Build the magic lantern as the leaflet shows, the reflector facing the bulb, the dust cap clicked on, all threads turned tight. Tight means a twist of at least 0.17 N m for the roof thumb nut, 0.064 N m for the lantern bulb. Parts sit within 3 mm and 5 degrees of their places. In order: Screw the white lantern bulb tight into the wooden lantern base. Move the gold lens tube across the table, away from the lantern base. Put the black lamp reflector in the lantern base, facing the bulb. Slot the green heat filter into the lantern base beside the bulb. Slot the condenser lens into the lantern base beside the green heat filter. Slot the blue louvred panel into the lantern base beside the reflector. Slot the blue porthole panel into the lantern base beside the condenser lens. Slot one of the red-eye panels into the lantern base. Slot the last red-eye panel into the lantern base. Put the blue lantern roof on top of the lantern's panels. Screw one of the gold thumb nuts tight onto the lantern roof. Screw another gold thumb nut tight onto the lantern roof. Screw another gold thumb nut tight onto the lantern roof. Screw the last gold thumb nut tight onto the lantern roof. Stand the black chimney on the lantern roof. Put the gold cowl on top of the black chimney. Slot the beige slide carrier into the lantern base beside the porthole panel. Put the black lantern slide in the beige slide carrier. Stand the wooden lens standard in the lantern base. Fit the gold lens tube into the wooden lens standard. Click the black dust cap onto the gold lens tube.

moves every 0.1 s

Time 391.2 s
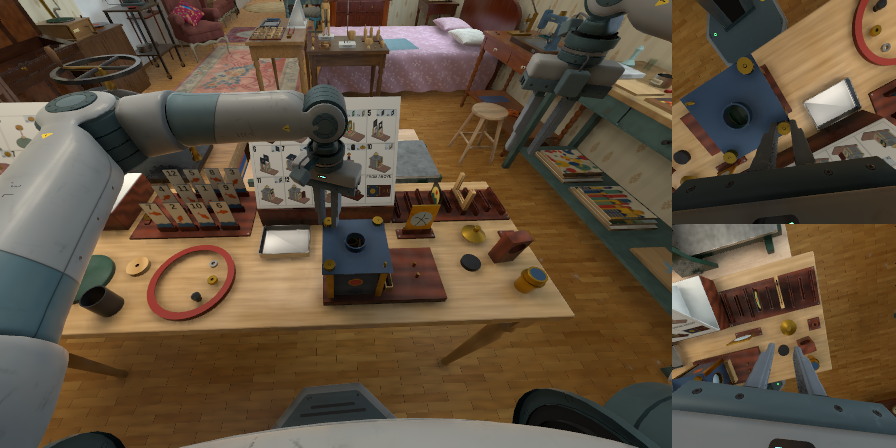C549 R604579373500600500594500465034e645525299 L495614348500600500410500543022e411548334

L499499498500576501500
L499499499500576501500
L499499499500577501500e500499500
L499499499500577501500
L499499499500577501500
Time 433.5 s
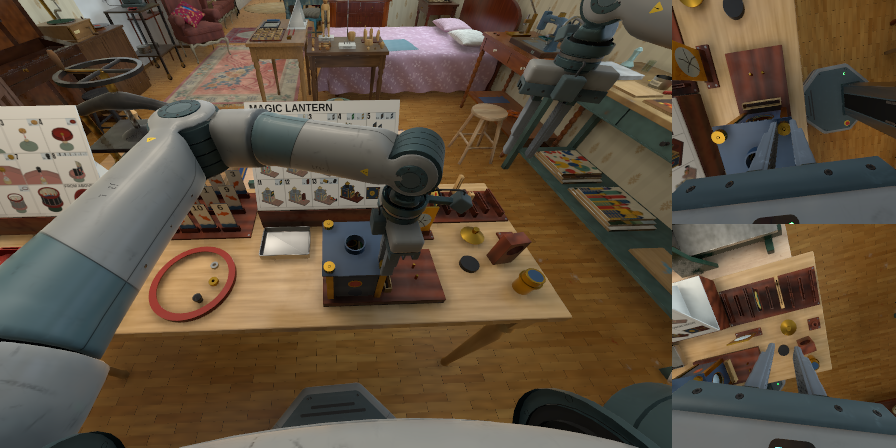C549 R604581373500600500594500465034e645525299 L526616319500600500503500400022e444552338

hold
hold
hold
L499499498500499500512
hold
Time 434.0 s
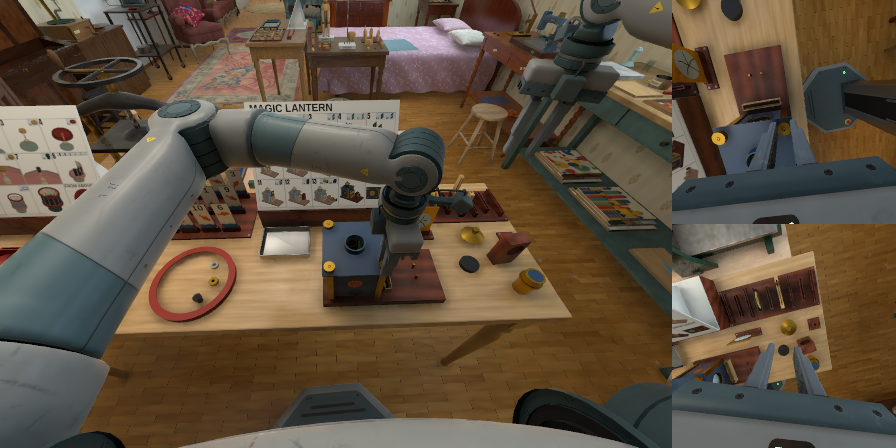C549 R604581373500600500594500465034e645525299 L526616319500600500502500400023e444552338

hold
hold
L499499500500498500500
L499499500500486500500
L499499499500471500500
L499499499500453500500
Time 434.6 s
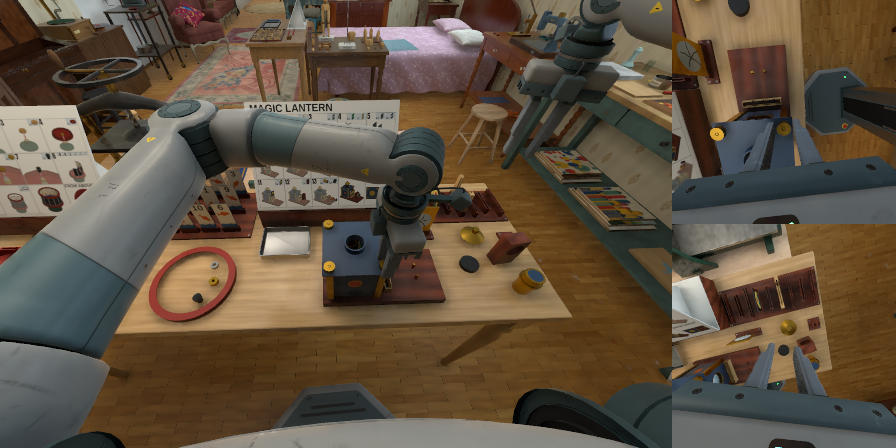C549 R604581373500600500594500465034e645526299 L526616319500600500514500401034e444552338

L499499499500439500500
L499499499500430500500
L499499499500425500500
L499499499500424499500
L499499499500424499500
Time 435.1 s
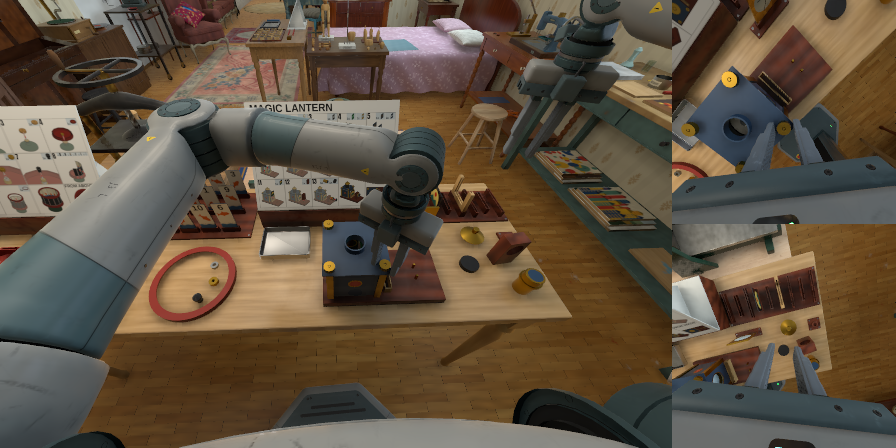C549 R604581373500600500594500465034e645526299 L526616319500600500587500451034e444552338

L499499499500424500500
L499499498500423500500
L499499498500423500500
L499499499500423500500
L499499499500424499500
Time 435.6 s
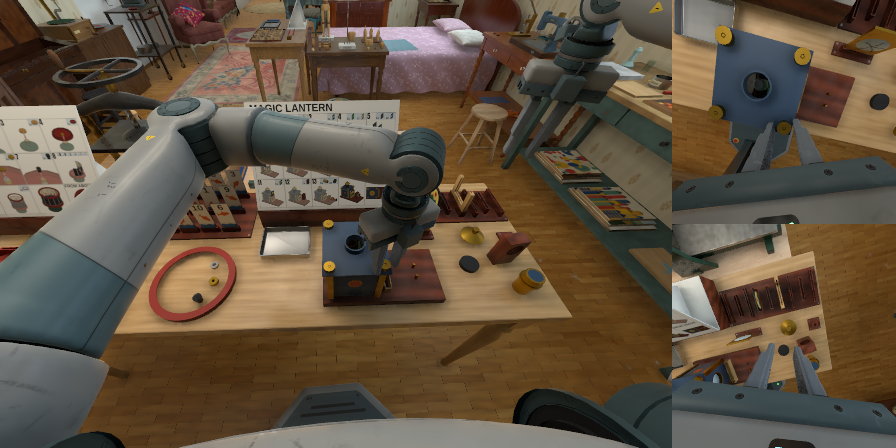C549 R604581373500600500594500465034e645526299 L526616319500600500587500550034e444551338

L499499499500424499500
L499500499500424499500
L499500499500423500500
L499499499500423500500
L499499499500423500500
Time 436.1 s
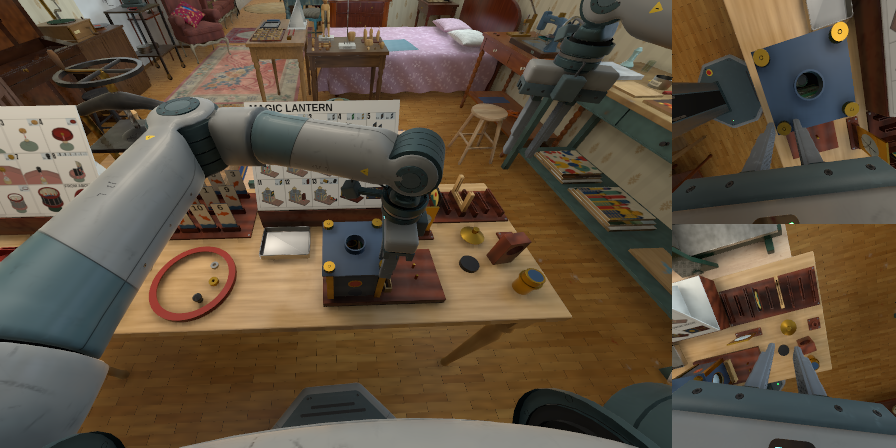C549 R604581373500600500594500465034e645526299 L526616319500600500501500600034e444551338

L499499499500424499500
L499499499500424499500
L499499499500424499500
L499499498500424500500
L499499498500423500500
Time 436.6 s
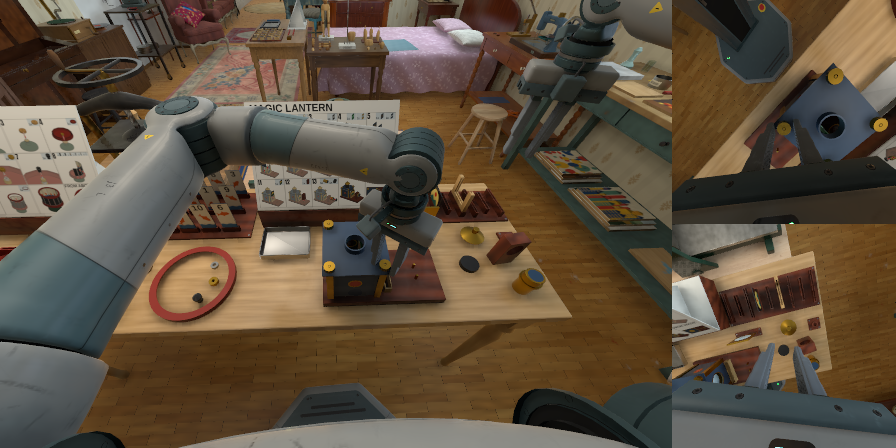C549 R604581373500600500594500465034e645526299 L526616319500600500414500551034e443551338

L499499498500423500500
L499499499500423500500
L499499499500425500500
L499499499500433500500
L499499499500444499500
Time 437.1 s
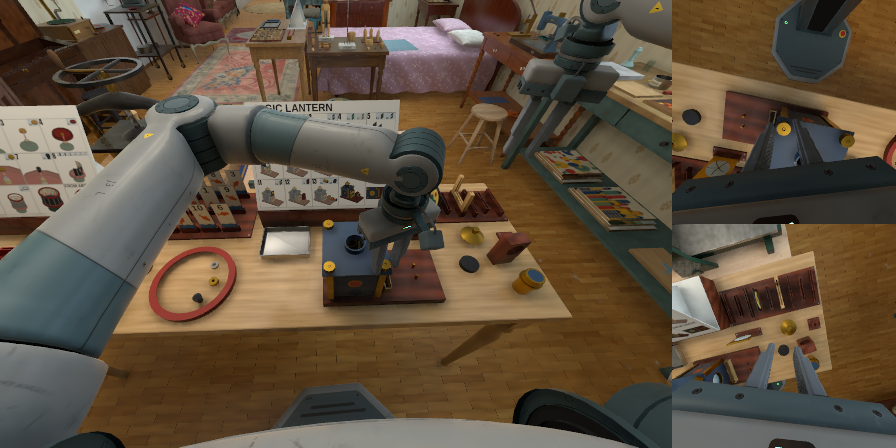C549 R604581373500600500594500465034e645526299 L526616319500600500411500453034e444550338

L499499499500463499500
L499499499500480500500
L499499499500492500500
L499500499500498500466
hold
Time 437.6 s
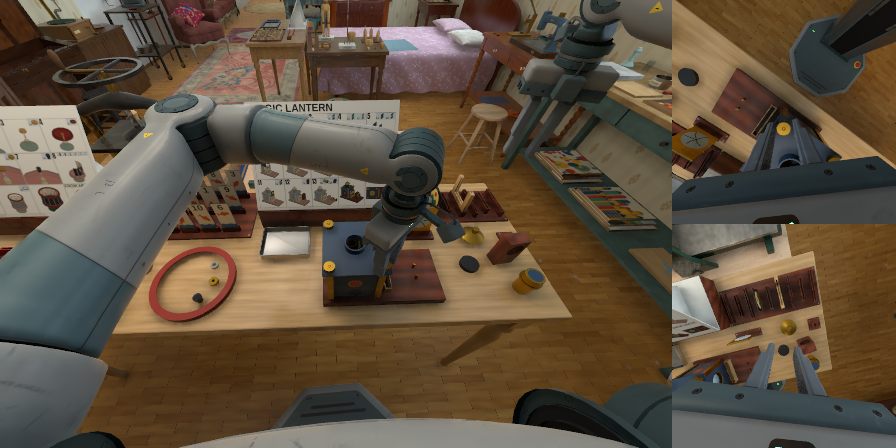C549 R604581373500600500594500465034e645526299 L526616319500600500431500427022e444550338

L499499498500500500500
hold
L499499498500502500500
L499499498500514500500
L499499498500529500500
L499500498500548500500
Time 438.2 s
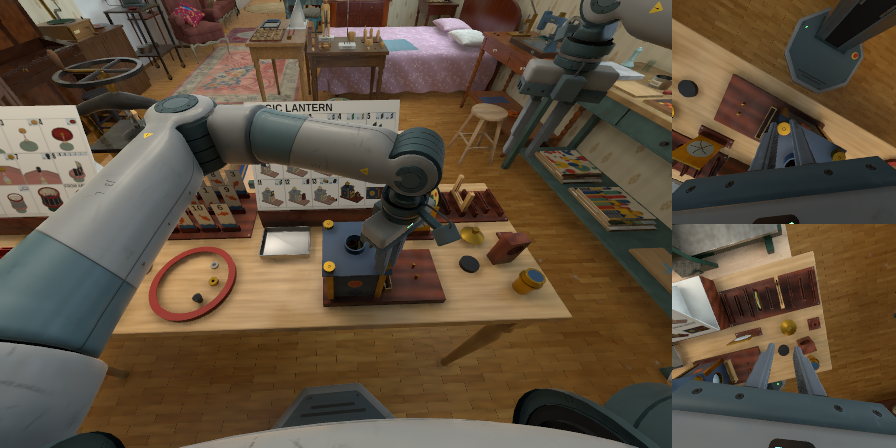C549 R604581373500600500594500465034e645525299 L526616319500600500420500440022e443550338

L499500499500562500500
L499500499500571500500
L499500499501574500500
L499500499501575500500
L499500499501576500500
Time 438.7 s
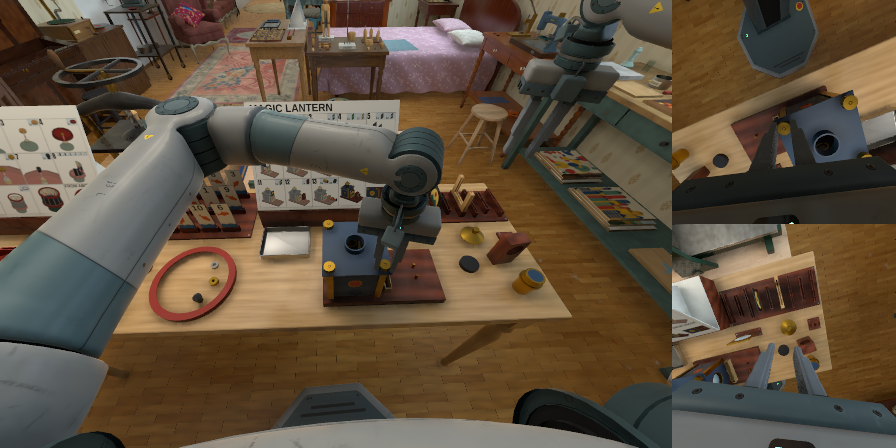C549 R604581373500600500594500465034e645525299 L526616319500600500405500531022e443551338

L499500499501577500500
L499500499501577500500
L499500498501577500500
L499500498501576501500
L499500498501576501500
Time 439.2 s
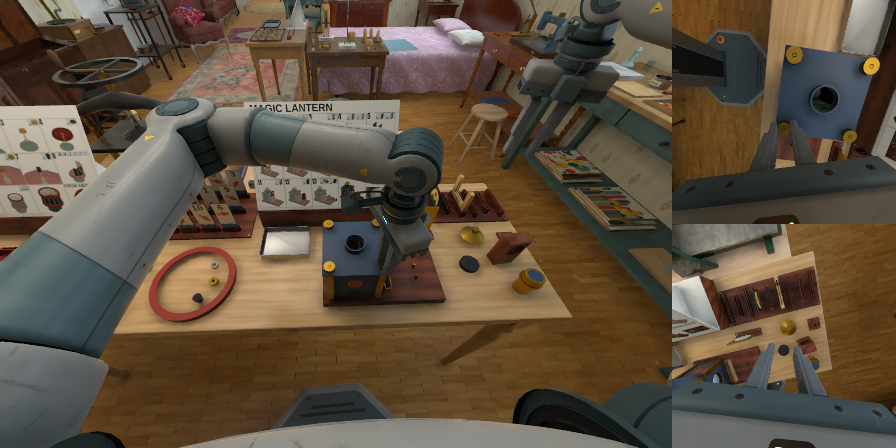C549 R604581373500600500594500465034e645526299 L526616319501600500479500598022e443551338

L499500498501577501500
L499500498500577501500
L499500498500577500500
L499500498500576500500
L499500498500576500500
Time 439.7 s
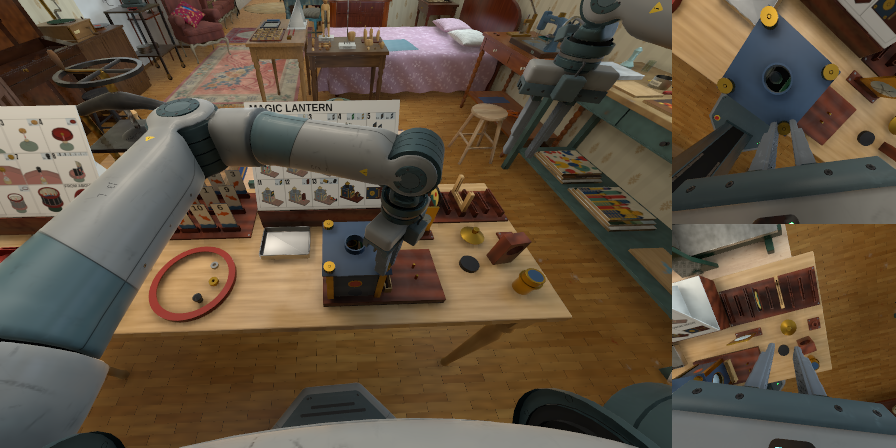C549 R604581373500600500594500465034e645526299 L526616319500600500566499575022e443551338

L499500498500577501500
L499499498500577501500
L499500498501577501500
L499500498500576500500
L499500498500576500500
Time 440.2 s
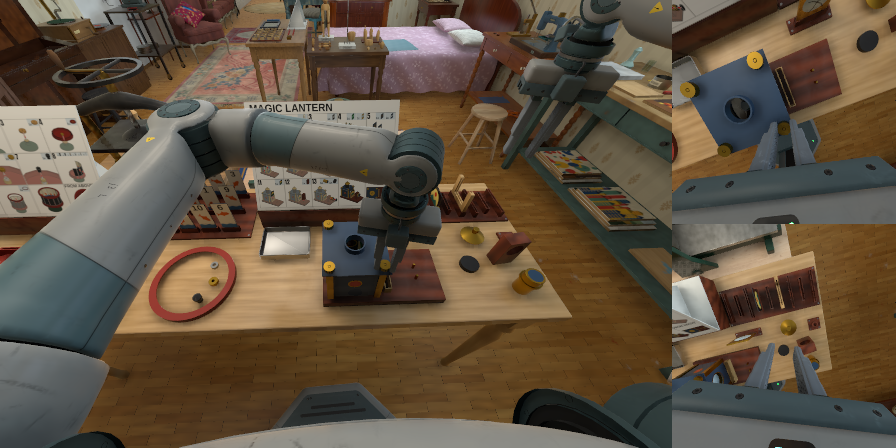C549 R604581373500600500594500465034e645526299 L526616319500600500596500471022e443552338

L499500498500577500500
L499500498501577501500
L499499498501575501500
L499499498501567500500
L499499498500556500500
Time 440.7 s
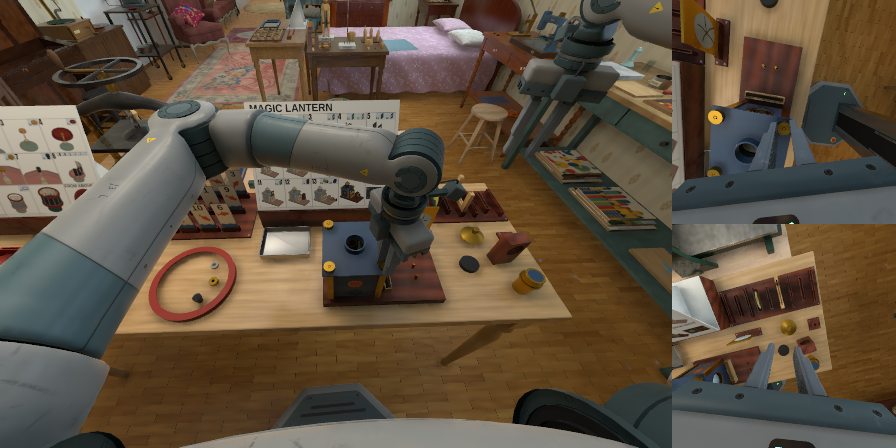C549 R604581373500600500594500465034e645525299 L526616319500600500535500406022e444552338

L499499498500538500500
hold
hold
hold
hold
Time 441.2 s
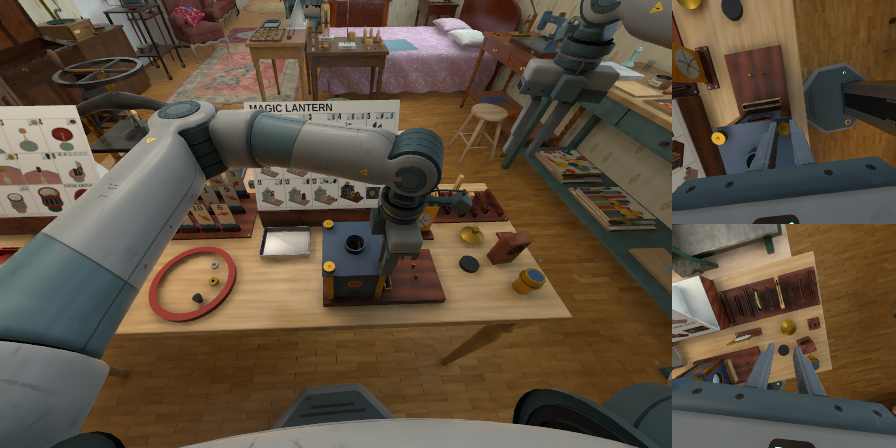C549 R604581373500600500594500465034e645525299 L526616319500600500502500400022e443552338

hold
L499499498500500500512
hold
hold
hold
L499499500500497500500
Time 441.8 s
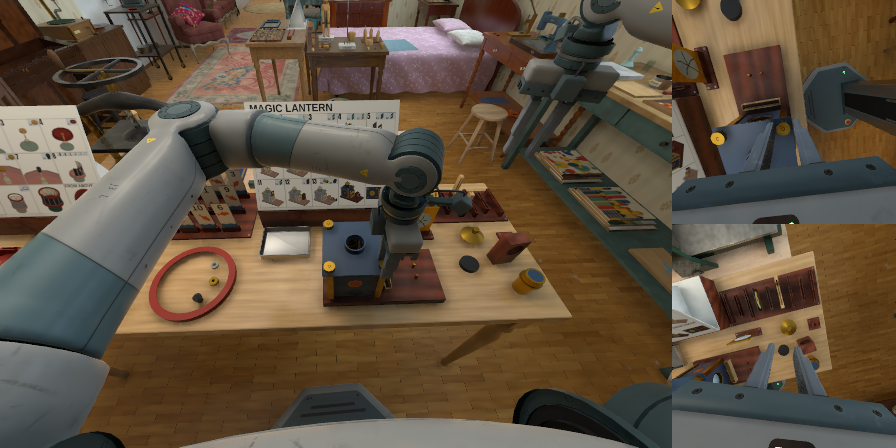C549 R604581373500600500594500465034e645525299 L526616319500600500502500400034e444552338

L499499500500487500500
L499499499500473500500
L499499499500456500500
L499499499500443500500
L499499499500435500500
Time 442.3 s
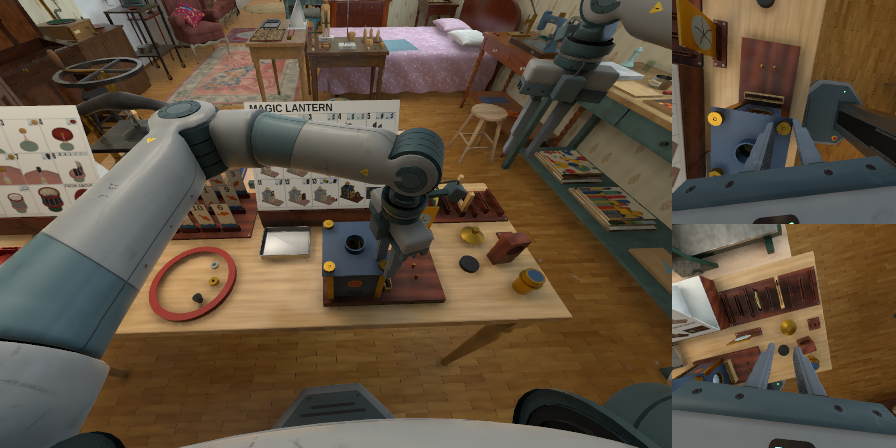C549 R604581373500600500594500465034e645525299 L526616319500600500540500408034e444552338

L499499499500431500500
L499499499500429500500
L499500499500429500500
L499500499500429499500
L499499498500429499500
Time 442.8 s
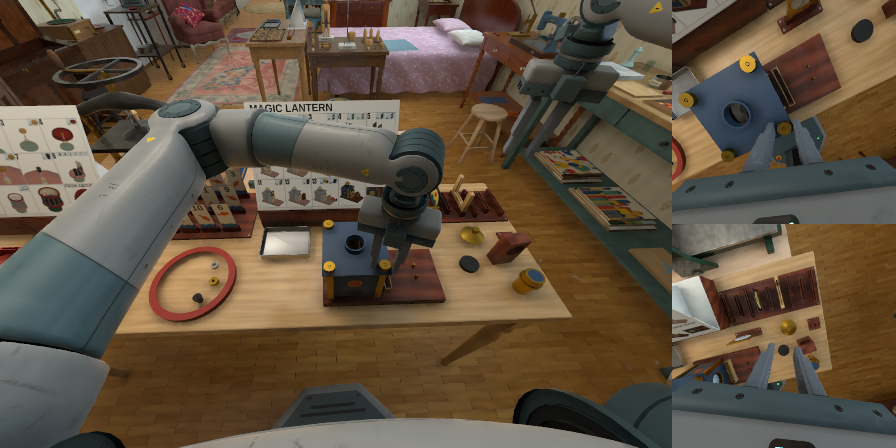C549 R604581373500600500594500465034e645525299 L526616319500600500595500470034e444552338

L499499498500429499500
L499499498500429500500
L499499499500429500500
L499499499500429500500
L499499499500429499500
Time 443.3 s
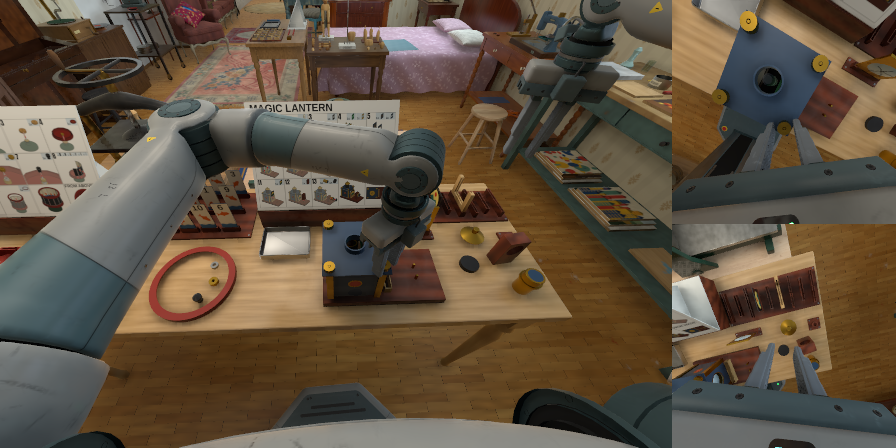C549 R604581373500600500594500465034e645525299 L526616319500600500579500562034e444552338

L499499499500429499500
L499499499500429499500
L499499499500430500500
L499499499500430500500
L499499499500429500500
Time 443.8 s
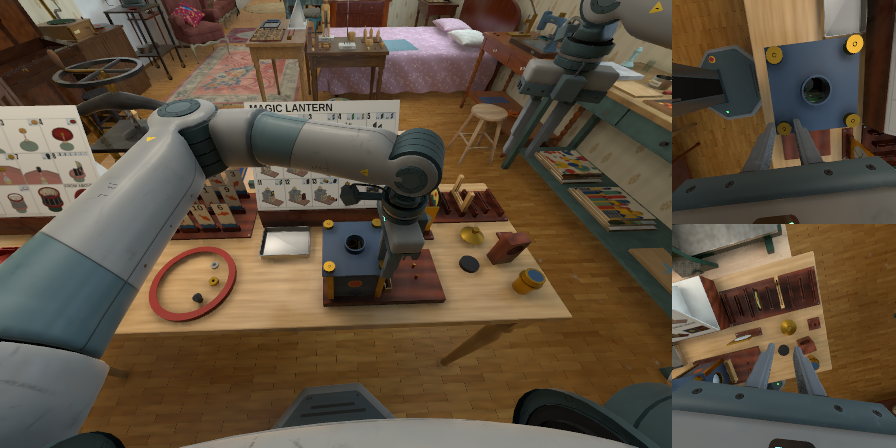C549 R604581373500600500594500465034e645525299 L526616319500600500485500599034e444552338

L499499499500429499500
L499499499500429499500
L499499499500429499500
L499500498500431500500e501498500
L500500498500438500500
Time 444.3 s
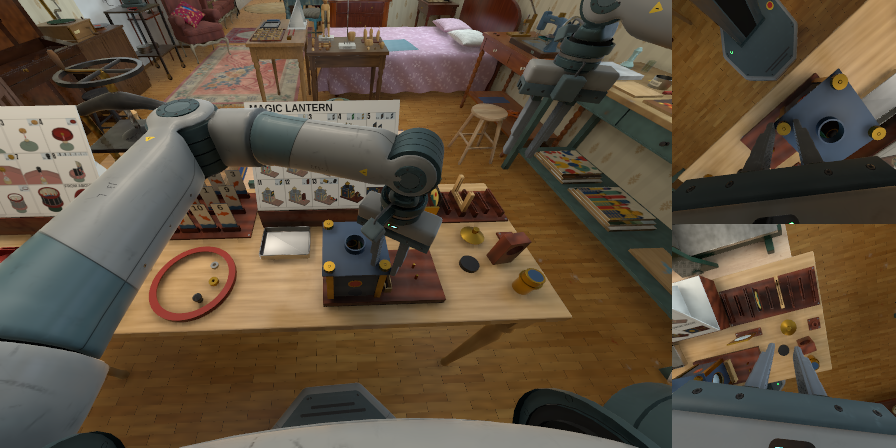C549 R604581373500600500594500465034e645525299 L526616319500600500410500544034e443551338

L500499499500448500500
L499499499500465500500
hold
hold
L499499499500498500466
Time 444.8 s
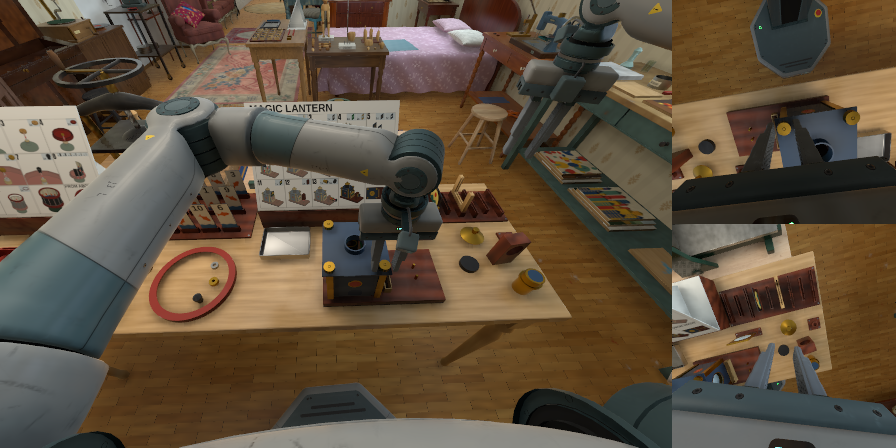C549 R604581373500600500594500465034e645526299 L526617319500600500400500498034e444551338

hold
hold
hold
L499499499500502500500
L499499499500513500500
L499499499500528500500
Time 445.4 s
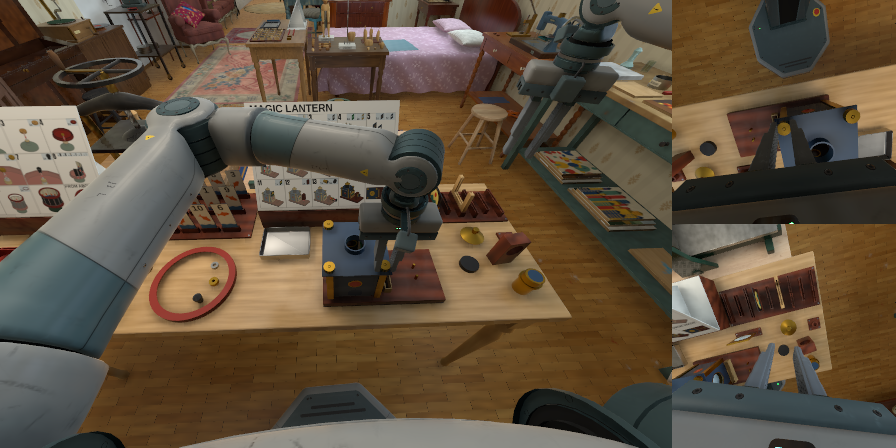C549 R604581373500600500594500465034e645526299 L526617319500600500400500504022e444551338

L499499499500545500500
L499499499500558500500
L499499499501567500500
L499499499501571500500
L499499499501572500500
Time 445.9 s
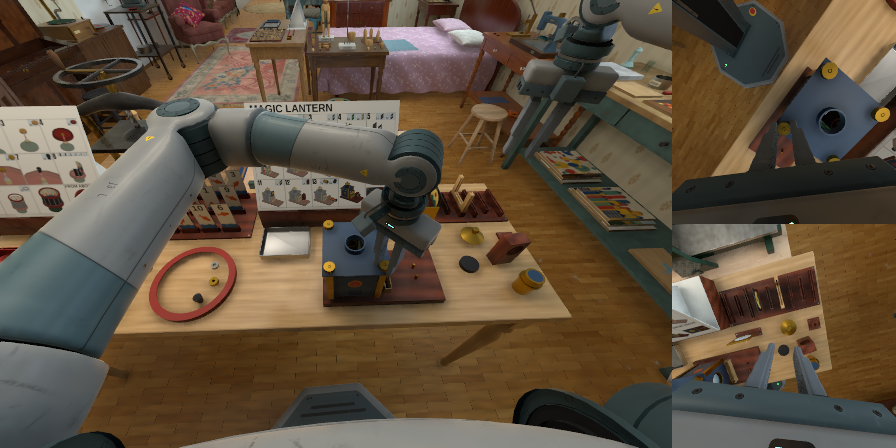C549 R604581373500600500594500465034e645526299 L526617319500600500434500575022e443551338

L499499499501573500500
L499499499501573500500
L499499499501573500500
L499499498501573500500
L499499498501573501500
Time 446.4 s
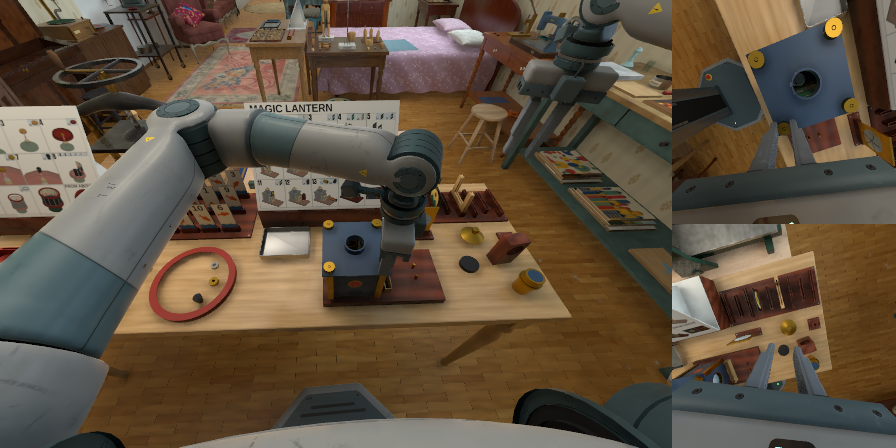C549 R604581373500600500594500465034e645526299 L526617319501600500527500596022e443552338

L499499498501573501500
L499499498501573501500
L499499498500573500500
L499499498500573500500
L499499498500573500500
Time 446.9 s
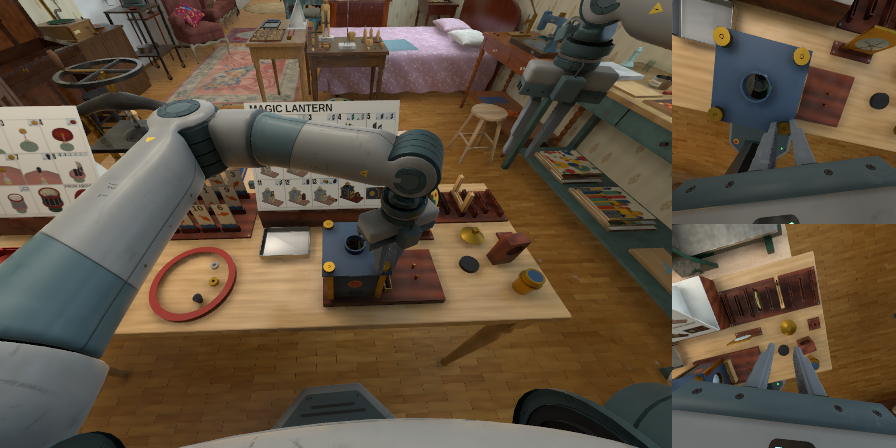C549 R604581373500600500594500465034e645526299 L526617319500600500595500530022e443552338

L499499498500573500500
L499499498500573501500
L499499499501573501500
L499499499501573500500
L500499499500572500500
